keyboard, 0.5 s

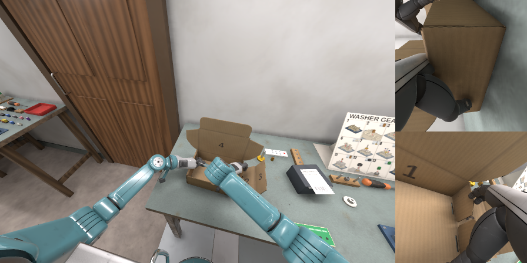R 151 572 310, 6 100 -1, 79 -5 61, 96, tips 15 -36 105, 22 127 109, 4 128 110. L -16 599 430, 30 66 69, -95 20 23, 5, tips 14 -39 122, 21 -57 123, 4 -60 125. Base. Head 13 42. Camera 633, 0 67 74, 100 0 0

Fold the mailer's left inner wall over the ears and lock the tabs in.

L> w1 x5 thumb 0 6 3 index 1 -5 2 middle 0 -2 1
